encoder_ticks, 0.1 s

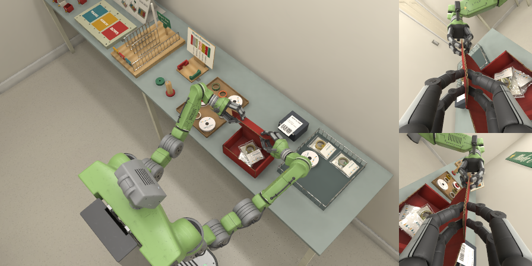R joints 10 43 36 42 116 -121 16, 686 -61 261, 18 94 -30, 61 13 78, 0, tips 19 -5 146, 18 8 146, -18 6 146, -18 -7 147. L joints 13 39 34 53 115 -120 22, 681 87 261, 26 -92 -30, -63 7 -78, 0, tips 19 6 146, 18 -7 145, -18 -6 146, -18 7 146. Torso joints 568. Base. Camera -56 -597 1789, 30 43 -85, 73 -68 -9
2162,2533,2459,2526,3365,671,2234,0,19,-5,146,18,8,146,-18,6,146,-18,-7,147,2192,2494,2431,2648,3356,679,2294,0,19,6,146,18,-7,145,-18,-6,146,-18,7,146,568,0,0,2048

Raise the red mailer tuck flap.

2162,2520,2447,2555,3361,670,2134,0,19,10,138,18,-16,133,-18,-16,133,-18,16,133,2193,2481,2420,2677,3350,676,2193,0,18,-8,138,18,15,134,-18,15,134,-18,-15,134,568,0,0,2048
